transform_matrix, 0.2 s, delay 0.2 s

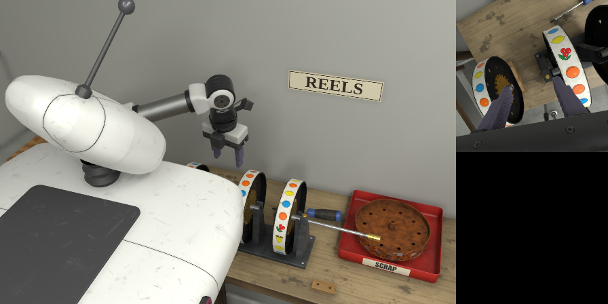R 638 -11 270, 15 2 -99, -22 -97 -6, 60. Base. Camera -238 -374 1009, 74 30 -60, 34 -94 -6
matrix: 0.964 -0.218 0.151 0.638 -0.225 -0.974 0.025 -0.011 0.142 -0.058 -0.988 0.270; gripper: 0.060
base: 0.000 0.000 0.000

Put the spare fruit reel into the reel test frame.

matrix: 0.996 -0.086 0.035 0.624 -0.086 -0.996 0.003 0.091 0.035 -0.006 -0.999 0.263
